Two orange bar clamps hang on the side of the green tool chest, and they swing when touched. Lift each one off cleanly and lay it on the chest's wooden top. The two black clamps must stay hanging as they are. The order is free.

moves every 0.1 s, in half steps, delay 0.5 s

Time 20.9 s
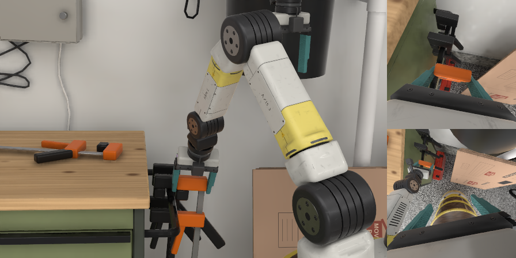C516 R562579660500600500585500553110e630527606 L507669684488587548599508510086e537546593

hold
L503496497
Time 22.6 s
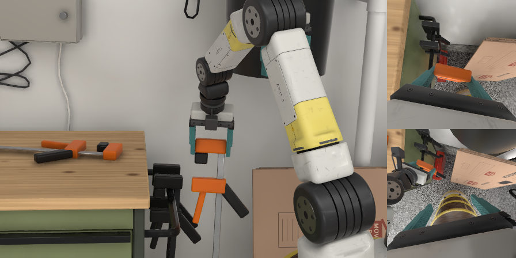C516 R562579660500600500585500553110e630527606 L517634678501594534600503492086e545535578

L496392480492508509500
L493394480491510511500
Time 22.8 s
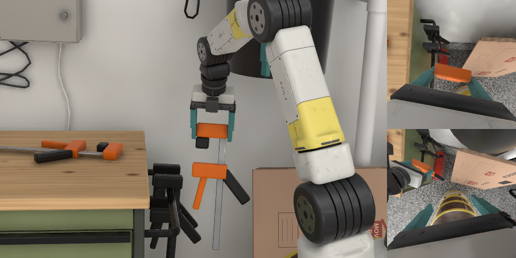C516 R562579660500600500585500553110e630527606 L518623676501595530599503488086e547533575

L489394478489512512500
L484396476489514515500
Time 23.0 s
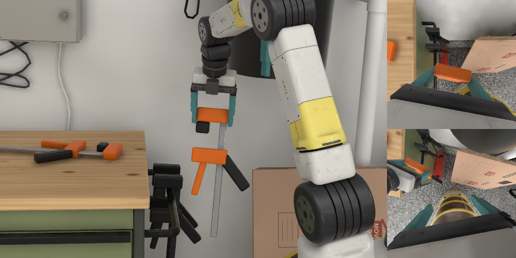C516 R562579660500600500585500553110e630527606 L517611674499596527599505484086e548532573

L477400475489514518500
L470406473487516522500
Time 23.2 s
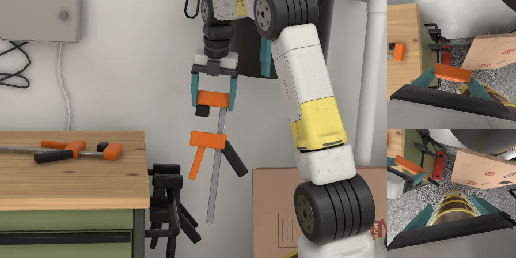C516 R562579660500600500585500553110e630527606 L517600671497597523598508481086e549531572

L458430473486520523500
L448462474487524522500
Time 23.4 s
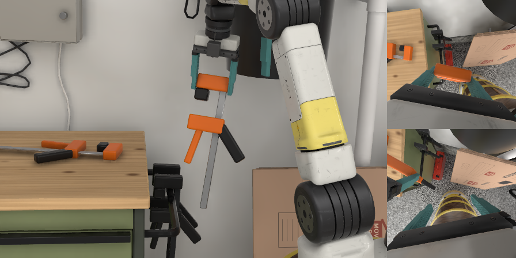C516 R562579660500600500585500553110e630527606 L515588669493598519596511476086e550532573

L438494475487524522500
L433522476486524523500
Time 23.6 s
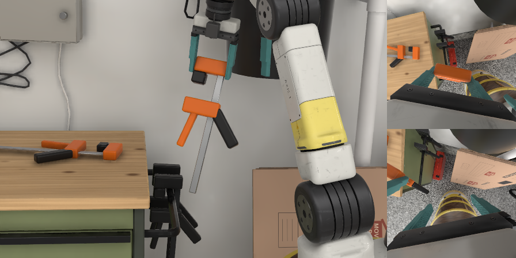C516 R562579660500600500585500553110e630527606 L513577666488598515594516470086e550532575

L429546480485524522500
L429562483483524520500
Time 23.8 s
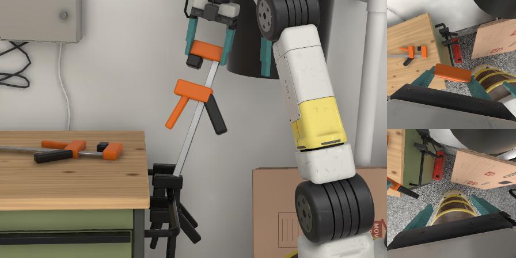C516 R562579660500600500585500553110e630527606 L509569664480597511590523462086e550533578

L430572484482522522500
L431574486479520521500
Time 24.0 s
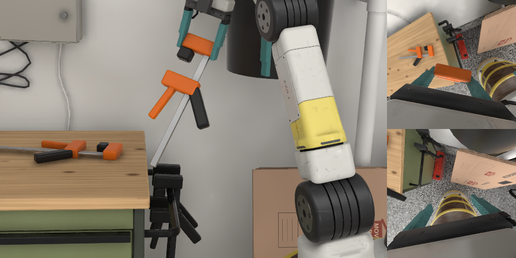C516 R562579660500600500585500553110e630527606 L502568661473596509583528452086e550533578

L433576487478520520500
L436578488476520521500
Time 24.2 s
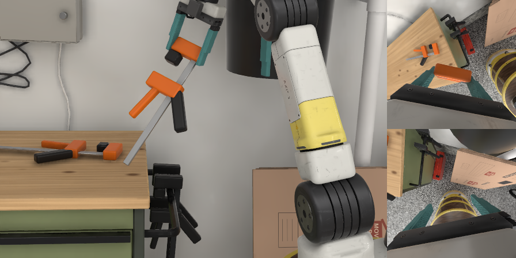C516 R562579660500600500585500553110e630527606 L494573659465594507576532443086e549533575

L440578489477518523500
L442578492477518523500
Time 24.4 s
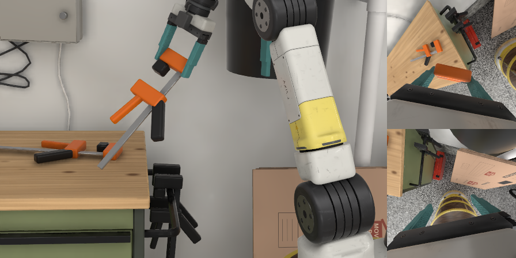C516 R562579660500600500585500553110e630527606 L485582658458591504567534434086e548532574

L445578492476518521500
L448576493476518521500
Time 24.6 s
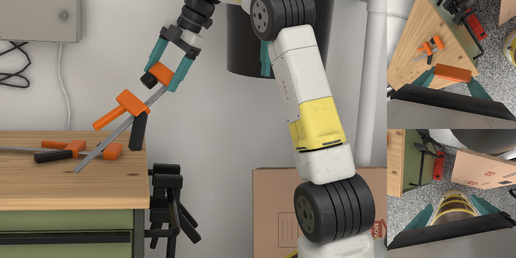C516 R562579660500600500585500553110e630527606 L478590657452588500559533426086e547533576

L451576493475518523500
L455576494475518523500
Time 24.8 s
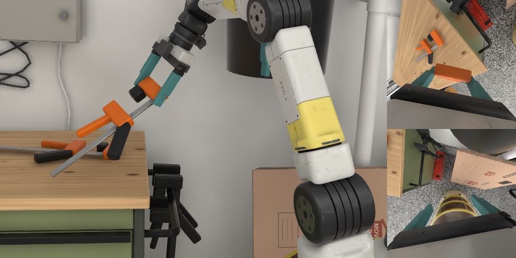C516 R562579660500600500585500553110e630527606 L471599656445583497551531420086e546535578

L461574495477516523500e501534558
L468572497479516521500
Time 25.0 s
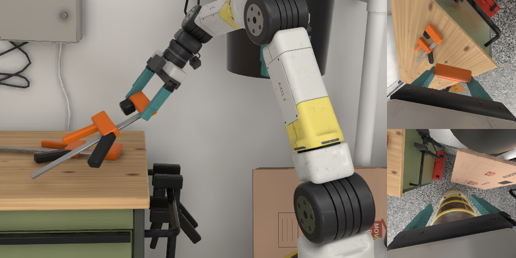C516 R562579660500600500585500553110e630527606 L464608655438578494542527414086e544536581

L476564497479516519500
L485552498482512516500
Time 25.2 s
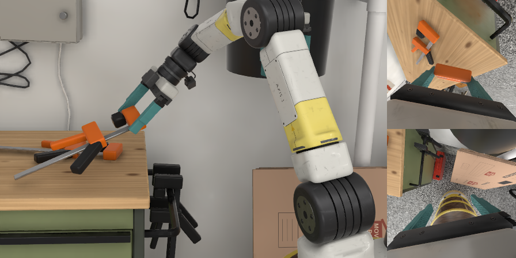C516 R562579660500600500585500553110e630527606 L458617654431572492534522408086e543539585

L490542498488508513500
L494532500489508512500
